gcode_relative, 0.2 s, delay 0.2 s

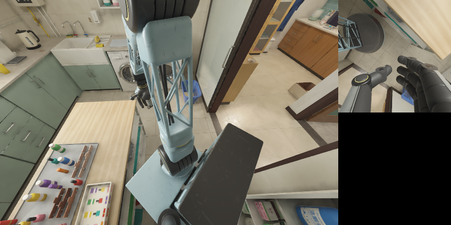R 460 -181 246, 1 -1 -100, 99 -17 1, 12, tips 0 -19 176, 30 16 178, 0 16 178, -30 16 178. Base. Head -51 53. Camera -13 145 876, 38 -47 -79, -78 -63 0

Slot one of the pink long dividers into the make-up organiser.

G91 G1 X0.0 Y0.0 Z0.0 A0.0 B0.0 C0.0 S12.1
M100 (base) 2.7 0.0 0.8
